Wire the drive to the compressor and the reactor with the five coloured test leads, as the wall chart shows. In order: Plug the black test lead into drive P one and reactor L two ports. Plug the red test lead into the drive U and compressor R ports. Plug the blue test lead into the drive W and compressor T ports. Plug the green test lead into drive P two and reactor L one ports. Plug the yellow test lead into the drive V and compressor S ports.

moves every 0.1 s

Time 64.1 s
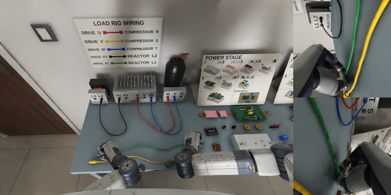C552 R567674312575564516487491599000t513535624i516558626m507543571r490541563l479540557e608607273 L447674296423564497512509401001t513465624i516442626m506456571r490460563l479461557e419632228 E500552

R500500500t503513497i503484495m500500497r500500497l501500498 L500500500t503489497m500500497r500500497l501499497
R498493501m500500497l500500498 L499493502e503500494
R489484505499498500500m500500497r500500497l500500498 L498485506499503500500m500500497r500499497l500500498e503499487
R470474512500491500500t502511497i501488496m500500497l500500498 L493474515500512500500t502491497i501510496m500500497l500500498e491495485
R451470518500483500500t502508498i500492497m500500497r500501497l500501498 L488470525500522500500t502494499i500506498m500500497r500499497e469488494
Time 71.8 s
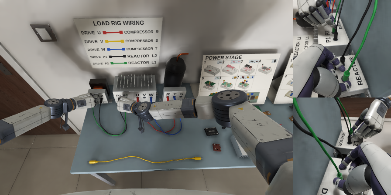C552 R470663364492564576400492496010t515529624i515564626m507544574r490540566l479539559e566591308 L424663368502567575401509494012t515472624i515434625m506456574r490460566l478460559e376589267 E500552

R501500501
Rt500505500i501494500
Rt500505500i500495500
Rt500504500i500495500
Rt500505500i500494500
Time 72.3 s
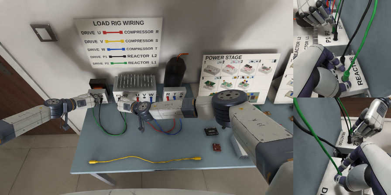C552 R470663364492564576400492496000t515537625i516557626m507544574r490540566l479539559e567591308 L424663368502567575401509494012t515472624i515434625m506456574r490460566l478460559e376589267 E500552

Rt500505500
Rt500502499i501497499
Rt500508497i501492497m500500499r500500499l500500499
Rt501513496i502486495m500500497r500500497l500500497 L500500500
R500500501t501515496i502484495l501500497
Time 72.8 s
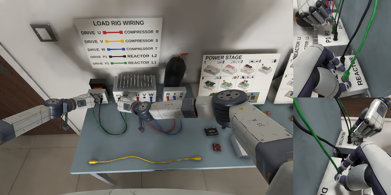C552 R470663364492564576400492496000t515538624i516555626m507544573r490540565l479539558e567591308 L424663368502567575401509494012t515472624i515434625m506456574r490460566l478460559e376589267 E500552

R500500502m500500497r500500497
R500500503m500500497r500500497l501501498
R501500506500501501500i503485495m500500497r500500497l500500498
R502499510t501515495m500500497r500500497l500500498
R503499512m500500497r500500497l500500498
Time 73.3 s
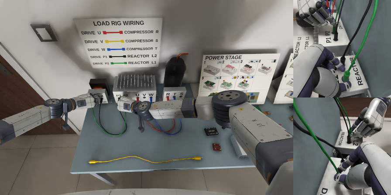C552 R470663365491565576401490496000t516538625i518554626m507544568r490540560l479539554e566592309 L424662368502566575401509494012t515472624i515434625m506456574r490460566l478460559e376589268 E500552

R504499515
R504500517i501484494m500500497r500501497l500501498
R505500518
R505500518
R505501515501501499500m500501498r499501499l500501499
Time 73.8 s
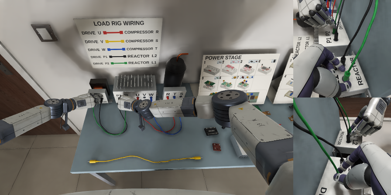C552 R470663366490565575401490495000t517538625i516554626m507544565r491540557l479540552e566591309 L424662369502566575401509494012t515472624i515434625m506456574r490460566l478460559e376589268 E500552

R505500515
hold
Rr500502499l500501499
R504501511t499513495i502487495r500501500l500501500 L500502502
R502500503t499504498i501497498m500499505r500500502l500500502 L500501500
R500500500t498494499i499510500m500500506r500499505l501498506 L500500499
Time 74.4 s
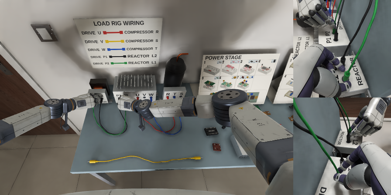C552 R470662366491565576401491495000t517538625i516555626m507545564r490542557l478542552e566591309 L424662368502566575401509494012t515472624i515434625m506456574r490460566l478460559e376589268 E500552

R500501500t498490499i499512499m500499506r500498509
R502496497t498489500i499511499r500499507l500499503 L501496497
R505488492m500498504l500500502 L501490493
R517481482500503500500t500497500i500502500m499499504r500500502l500500502e522484504 L503482482500496500500
R533478469500509500500e536485500 L506478467500490500500
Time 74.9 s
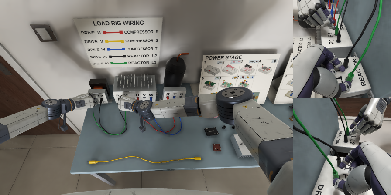C552 R473659362492564576400491497013t515527624i515567625m507543572r490540566l478540557e570588309 L424659364500567575401509493012t515472624i515434625m506456574r490460566l478460559e373585264 E500552

R547480458500517500500t500501500i500499500e543494492 L510479455500482500500
R552484452500524500500m500501501e539507485 L513484450501476501500e485488467
R554490451500529500500l500499501e530517480 L514489448501472501500
R554495453500531500500e523522478 L514493449501470500500
R554498455500532499500 L512496450500470500500
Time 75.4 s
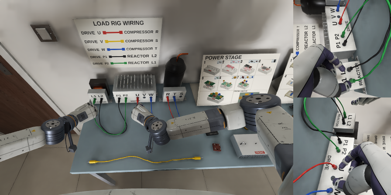C552 R498652340521564573407490535012t515528624i516566625m506543574r490540566l478539559e588591303 L428652341471566569411508455012t515472624i515434625m506456574r490460566l478460559e366581250 E500552

R555499455500531499500 L512499450500470501500
R555501455500531499500l501500500e512527473 L512501450501470501500
R556503455500532499500e511526473 L513503450501469501500
R556506456500532499500e509525472 L512505450501469501500
R556508456500532499500e513527464 L512508451500470502500
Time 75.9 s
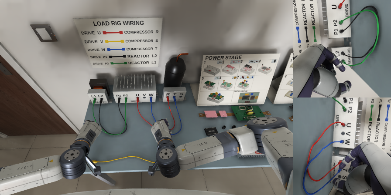C552 R526652318555565553436491577012t515528624i516566625m506543574r490540566l479539559e595603289 L433652316441566547444509418012t515472624i515434625m506456574r490460566l478460559e373596245 E500552

R554509458500531499500e517531452 L512510453500471502500
R549510462500528499500e517530444 L511511458500474502500
R545512466500525499500e517530433 L510513463500476501500
R542515468501524499500e514526427 L509516467500477501500e540536472
R540519470501523499500e510521430 L507520470500477501500e543534463
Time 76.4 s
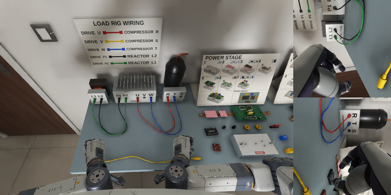C552 R551657299573565523477492597012t515528624i516566625m506543574r490540566l479539559e604617261 L437657294426565518484509402012t515472624i515434625m506456574r490460566l478460559e390617237 E500552

R531519478500519499500e503513449 L505520477500481501500e537526466
R519518487500513499500e498509468 L503517488500487501500e526516480
R507512496e496506484 L501510497e514508491
R501506499500502500500 L500505501500498500500
hold
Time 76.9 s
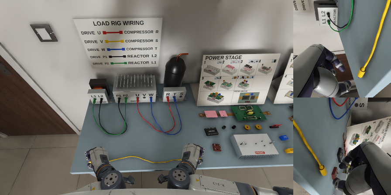C552 R560664292576564508497492600012t515528624i516566625m506543574r490540566l479539559e604621245 L439664287423564503503508400012t515472624i515434625m506456574r490460566l478460559e402624226 E500552

hold
hold
hold
R500507501e497503494 L500508500e504502493
R500515501e494505486 L500516500e509503486
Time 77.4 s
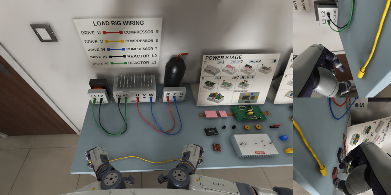C552 R560665292576564508497492600012t515528624i516566625m506543574r490540566l479539559e604621245 L439665287423564503503509400012t515472624i515434625m506456574r490460566l478460559e402625226 E500552

R500521500e492507481 L500522499500500501500e513504481
R499522500t500505500i500496500e491507481 L499522499t500496500i500504500e513504483
R499518500e492506485 L499518500e509503489
R500512500t500505500e494504489 L499512501t500496500i500504500
R500506500t500505500i500496500e497502494 L500506501t500496500i500505500
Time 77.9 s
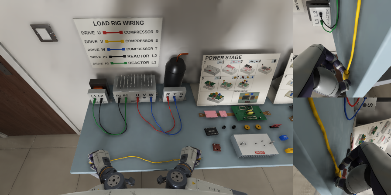C552 R560674292576564508497492600006t513532624i516563625m506543574r490540566l479539559e600624237 L438674287423563503503509400006t514469624i516438625m506456574r490460566l478460559e407626220 E500552

Rt502504500i500496500 Lt501496500i500505500
Rt503505500i500496500 Li501505500
Rt503506500i500495500 Lt503496500i501506500
Rt503506500i500494500 Lt503495500i501507500
R501502500500500499500t503504499i500497499 L500502500t503497499i501504498
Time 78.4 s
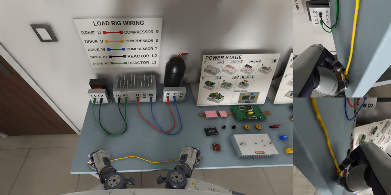C552 R560674292576564508497491600002t512535625i515560626m506543574r490540566l479539559e600625237 L439674288423564503503509400002t512466625i516442627m506456574r490460566l478460559e407626220 E500552

Rt504508497i501493497m500500499r500500498l500500499 Lt503493498i501508497m500500498r500500498l501500499
R501502500500500500500t504512495i502489495m500500497r500500497l500500497 Lt504488496i502512495m501500497r500500497l501500497
Ri502488496l501500497
Rm500500497r500500497 Li502513495m500500497r500500497
R500498500m500500497r500500497l501501498 L501498500t503489497m500500497r500500497l501499498
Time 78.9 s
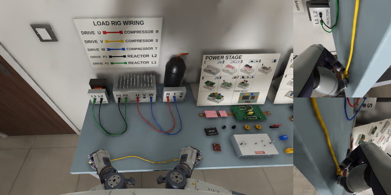C552 R560674292576564509497491599000t512537624i516560625m506544571r490540563l479539556e600625236 L438674288423563503503509400001t513465624i516442626m507456571r490460563l479460556e407626220 E500552

R500491502t503511497m500500497l500500498e499500492 L503491502m500500497l501499498
R499481510499495500500t503509498i502490497m500500497r500500497l500500498e502498487 L511481511500504500500m500500497r500500497l500500498
R498472522500486500500t502506499i501494498m500500497r500500497l500500498e511493491 L523471524500512500500t502492498i502508498m500500497l500500498
R497470533500477500500t502505499i501495499m500500497r500501498 L533470534500521500500t501495499i501505499m500500497r500499497l500500498
R497474540501471500500t501506498i500495498l500501499 L538475541500528500500t501494499r500499499l500499499
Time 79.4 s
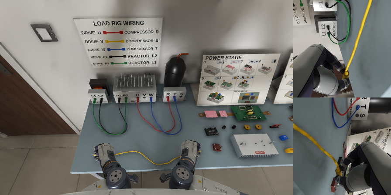C552 R559665300574564520481491598001t514536625i516559625m506544567r490540559l479540553e604622234 L446664296424564514489509401001t513466624i516443626m506456566r490460559l479460553e408627225 E500552

R497481543500469500500t501508498i501493498r500502499 L539482543500532500500t501493498i500507498r500498499
R497486544500468500500t501509497i501492497m500500499l500501499 L540486544500533500500t501491497i501508497
R497489544500468500500t501510497i501491497m500501498r500501498l500501499 L539490544500533499500t501490497i501509497m500499499r499499499l500500499e487492538
R497492545500467500500t501511497i501490497r499501498 L539493545500534499500t502489497i502510496m500499498r499499498e486489542
R498495546500467501500t502512496i502489496m500501498l500501499 L538495547499534499500t502488496i502511496l500499499e485486544
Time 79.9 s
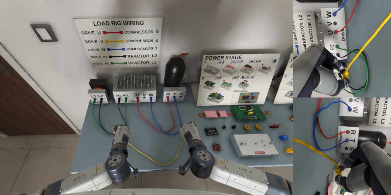C552 R556657323554563555434492574001t513536624i516559625m506545564r490542557l478541552e620607245 L466658319442563551439509421001t513466624i516443626m507455565r490458557l478459552e403625242 E500552

R498497548500468501500t502512496 L537497547499534500500t502487496i502512496m500500498l500499499e488484544
R499499548499468501500r500501499 L537498548500533499500e489481547
R499501548499468501500 L536501549500534499500
R500504548499468501500 L534503550499534499500
R500506549500467501500 L532506552499534499500
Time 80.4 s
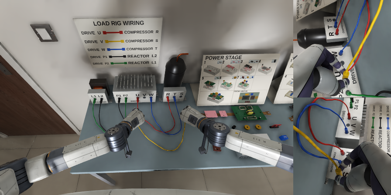C552 R554657346518564575405492530001t513536624i516559625m506545563r490543556l478542551e627593258 L486657343478564574406508465001t513465624i516443626m507455563r490457556l478458551e399616266 E500552

R501508548500471501500 L529509551499529499500
R501510544500477500500 L523511548499521499500
R500511535499486500500t501510497i501491497m500500499 L516511539499512499500
R499510524499493500500t501509498i501492498 L508510527500505499500
R499507512t501505499i500495499m500500501 L503508514
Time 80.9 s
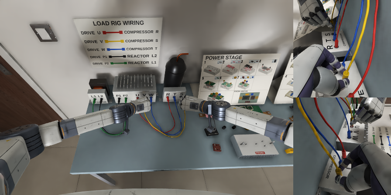C552 R553662365492564576400492497001t513536624i516559625m506545563r490543556l478542551e621589274 L497662363502564577400508496001t513465624i516443626m507455563r490457556l478458551e405606286 E500552

R499503504m500499502r500499501l501499501 Lt501490497i501510496
Rm500499503r500499502l501499502 Lt501493498i501507498
R500501500 Lt501494498i501506498m500500502r500500501l501501501
Lr500501502l501501502
Lt501494499m500501503
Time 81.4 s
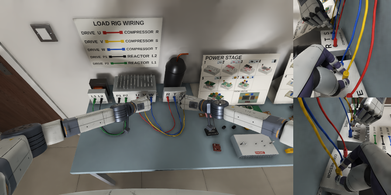C552 R552663367492564576400492496001t513536625i516559626m507544565r490542558l479541553e620589275 L497663365502564577400508496002t513466624i516443626m507455564r490458557l478459552e406606287 E500552

R500500501499501500500 L500500502499500500500i501506498r500501502
R500501503497502500500 L501500504498499500500
R501501505 L501499506
R501501507 L500500506
R500500506t500505498i501494498m500500501r500500501l500500501 L500500507
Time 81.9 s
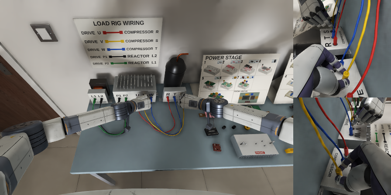C552 R553663368493566575400491498001t513536625i516559626m507544565r490542558l479541553e620588278 L497663366502565576400508495001t513466625i516443626m507456566r490459559l478459553e407605288 E500552

R499499506 L500500506
R500499504 L500500504
R500500503
L500500502
hold
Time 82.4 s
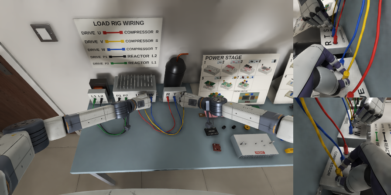C552 R553663370493566575400492498001t512535624i516559625m507544566r490542559l478541554e619588279 L497663368502565576400508495001t513466625i516443626m507456566r490459559l478459553e408604290 E500552

Rt501507498 Lm500500501l500500501
Rt501510497i501492497 Lt500490497i502509498
Rt501514496i502487496m500500499r500500499l500500499 Lt500485495i502513495m500500499r500499499l500500499
R499501502t502518494i503483494m500500498r500501498l500500498 L500500502t501481493i503517493m500499498r500499498
R499501504t501511497i502490497m500500497r500501497l500501498 L500500504t501480492i503519491m500500497l501499498
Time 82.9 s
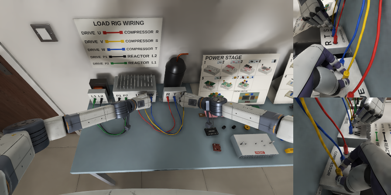C552 R553663370493566575400492498000t512536624i516558625m507544566r490542559l478541554e619588279 L498663368502565576400508495001t513465624i516443626m507456566r490458559l478459553e408604290 E500552

R499500506t502513496i502488496m500501498l500501498 L500501506t502478491i503521491m500499498r500499498
R500500507t502515495i502486495 L500501507m500499498l500499499
R500501507t502518494i502484494 L500501508t502479492l500500499
Rt502520493i503482493m500500499
Rt502522491i503480491
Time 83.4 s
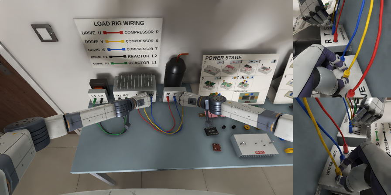C552 R553663372493566575400492498000t513537624i517558625m507545563r490543556l478542551e618588281 L497663371501565576400508495000t513463623i523444626m507455563r490457556l478458551e409603292 E500552

hold
R500501504t502521492r500500499 Lt504481493i497521490r500500499
hold
hold
Lt506480493
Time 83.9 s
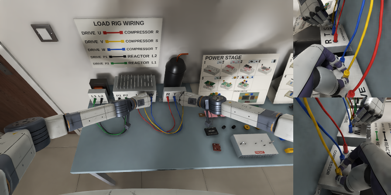C552 R552663372493566575400492498000t513537624i516558625m507545562r490543556l478542551e618588281 L497663370502565576400508495000t513463623i520443626m507455563r490457556l478458551e409603292 E500552

hold
Rt503524490i504477490 Lt506477490i501524488
R500501505t503527488i504475488 L500501505t506474489i502527487
R500501507i505474488 L500501506t506473488i502527486
R501501509 L499502509
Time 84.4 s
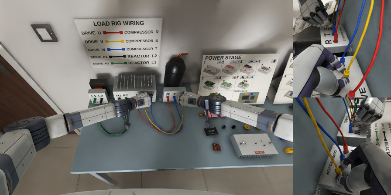C552 R552663372493566575400492498000t513537624i517558625m507545562r490543556l478542551e618588281 L497663371502565576400508495000t514464624i518443626m507455563r490457556l478458551e409603292 E500552

R501501511i504474487 L497502512
R502501513 L496502514
R502501515 L496503516
L496503516
R502502511 Lt503474489i504528486
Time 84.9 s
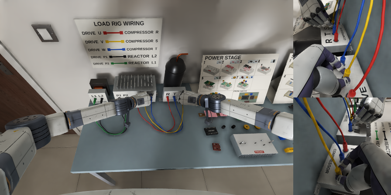C552 R553663375493566575400491498000t513538624i517558625m507545562r490543556l478542551e616588284 L497663373503565576400509496000t516464624i517443626m507455563r490457556l478458551e410602294 E500552

hold
hold
R501501505t501514495i501486495 L498502507t501486495i502515494
R500501500t500499500i500499500 L500501501t499500500i501500500
R500501500t500498500i500502500 L500501500t500502500i500498500
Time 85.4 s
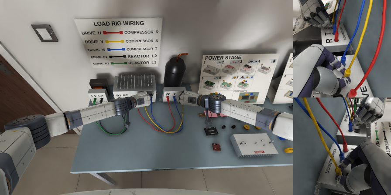C552 R553663374493566575400491498000t513537624i517559626m507545562r490543556l478542551e617588282 L497662372502565576400509495001t517465624i517443626m507455563r490457556l478458551e409602293 E500552

Rt500496500i500504500 Lt500504500i500496500
Rt501492500i500507500m500500502r500499502l500499501 Lt500505500i499494500m500501503r500501502l500501501
Rt502492500i499508500m500499507r500497503l501498505 Lt499506500i499494499m500503504r500503503l501503503
Rt502495500i499504500m500499508r500498506l500499503 Lt498503500i498496499m500500506r500502506l501502505
Ri498500500m500499508r500499504l501498504 L501501499i499499500m500500503r500501504
